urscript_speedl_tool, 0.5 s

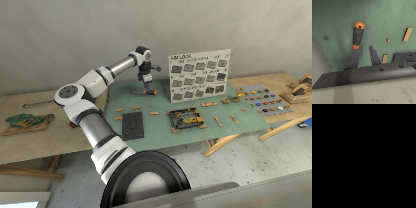R -63 466 536, 1 100 0, 37 0 -93, 31. Base. Head -10 50. Camera 548, 0 76 64, 100 0 0

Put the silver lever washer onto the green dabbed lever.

speedl(in_tool([0.073, -0.211, 0.024, -0.01, 0.00, -0.09]), a=5)
rq_move(182)
set_base([0.000, 0.000, 0.000])
set_head([0.00, 0.00])
